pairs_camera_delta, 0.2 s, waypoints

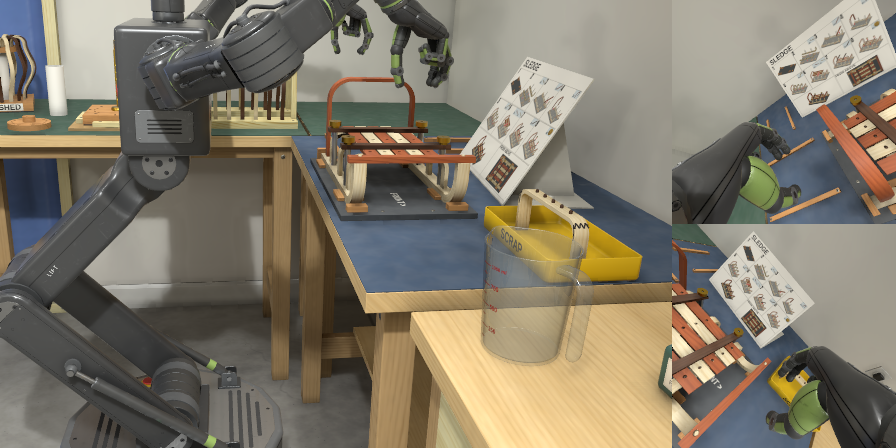R 142 -253 1229, -3 95 32, 91 -10 39, 50, tips 15 14 124, 24 79 126, 6 80 125, -10 40 66, -21 39 60. L 33 -427 1708, -4 95 32, -97 4 -24, 44, tips 15 -17 124, 24 -76 125, 6 -76 125, -10 -40 66, -21 -39 59. Base. Camera 1264, 4 -94 -33

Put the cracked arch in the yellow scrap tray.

R: position x=-8 y=-6 z=+3 rotation rx=+0.0 ry=-0.3 rz=+0.3 grip=+1 thumb thumb_x=-1 thumb_y=+0 thumb_z=+0 index index_x=+0 index_y=+1 index_z=+0 middle middle_x=+0 middle_y=+0 middle_z=+0 ring ring_x=+0 ring_y=+0 ring_z=+0 little little_x=+0 little_y=+0 little_z=+0 | L: position x=+0 y=+0 z=+0 rotation rx=-0.1 ry=+0.0 rz=+0.0 grip=+1 thumb thumb_x=+1 thumb_y=+0 thumb_z=+0 index index_x=+0 index_y=+0 index_z=+0 middle middle_x=+0 middle_y=+0 middle_z=+0 ring ring_x=+0 ring_y=+0 ring_z=+0 little little_x=+0 little_y=+0 little_z=-2 | base forward=+0 left=+0 turn_left=+0.0
